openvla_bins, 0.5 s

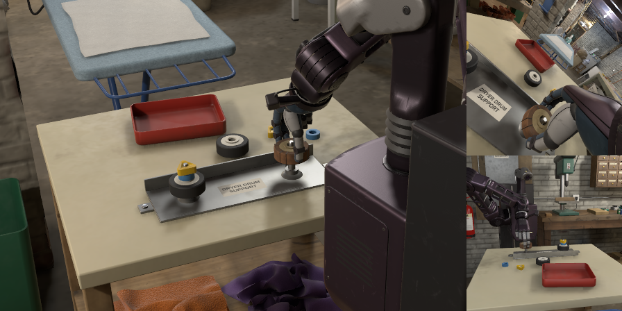R 93 -15 1276, 5 88 48, -33 -44 84, 51, tips 13 4 105, 20 68 105, 6 68 105, -8 33 50, -17 33 45. Base. Camera 661, -5 -88 -48

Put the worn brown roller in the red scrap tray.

85 82 157 127 117 122 115 128 128 128 128 128 128 128 128 128 128 128 128 128 129 128 128 128 128
